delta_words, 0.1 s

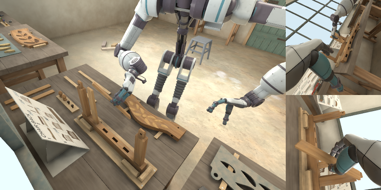R -113 575 623, -70 62 -35, 16 -34 -93, 30, tips 22 32 153, 34 82 155, 10 83 154. L 502 659 618, -56 64 -52, 80 58 -16, 119, tips 21 14 152, 33 -129 154, 9 -130 154. Base. Camera 1465, 5 65 76, 100 -7 0

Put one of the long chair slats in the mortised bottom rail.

R right 2 up 13 near 14 tipnear 1 ccw 6 tipleft 8 close 15t503525493i498486496m499490496 L right 0t500500500i499500500m499500500 B500500500
